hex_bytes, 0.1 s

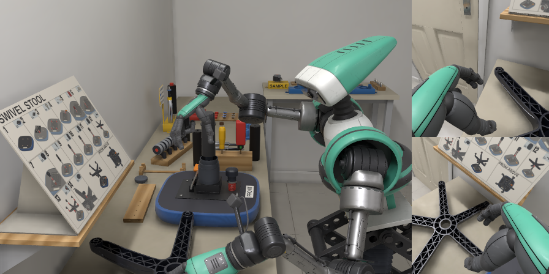R -38 414 1176, 17 94 -30, -97 10 -23, 72, tips 15 4 125, 24 90 125, 6 90 125, -10 40 66, -21 39 60. L -54 600 799, -40 78 48, 83 9 55, 72, tips 15 -3 124, 23 -90 126, 7 -91 125, -10 -40 67, -21 -39 60. Base. Camera 777, -1 32 95, 100 2 0

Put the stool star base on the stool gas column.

7C685291E7D77A685D40280080080080080080080080080080080080080080080082F7D78597C87B08B93F1800800800800800800800800800800800800800800800800800800
